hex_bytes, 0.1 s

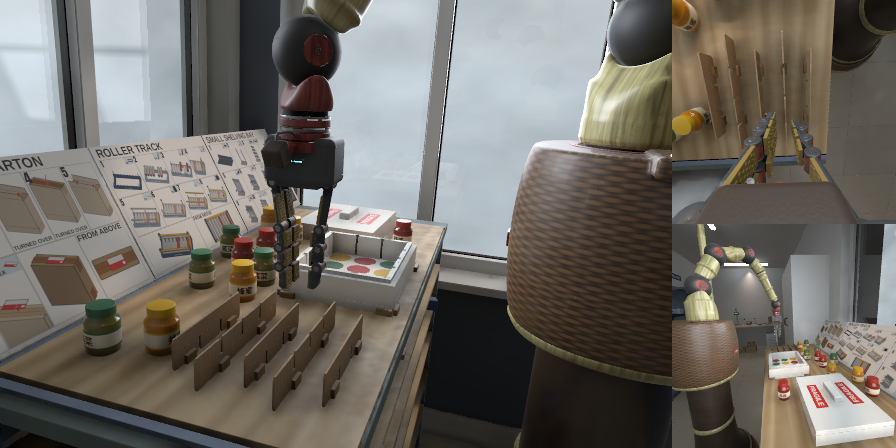R -33 229 612, 1 100 1, 95 -1 -30, 22. Base. Camera 395, 1 26 97, 100 -6 0

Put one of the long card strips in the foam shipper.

801803894800800800D4F800800800
